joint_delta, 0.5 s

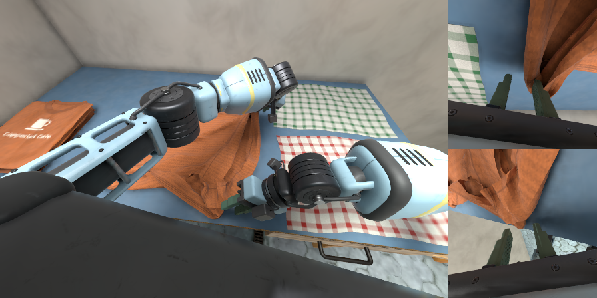R joints 116 33 -104 130 -93 40 85, 304 22 849, -21 61 -76, 7 -77 -64, 35. L joints 112 -9 -86 39 52 -77 -124, 719 0 851, 48 18 -86, -10 98 15, 35. Torso joints 364. Base. Head 14 54. Camera 200 18 1255, 56 14 -81, 25 -97 0

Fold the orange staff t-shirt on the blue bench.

R523529512513552531461505 L516523518542509473517505 E500499
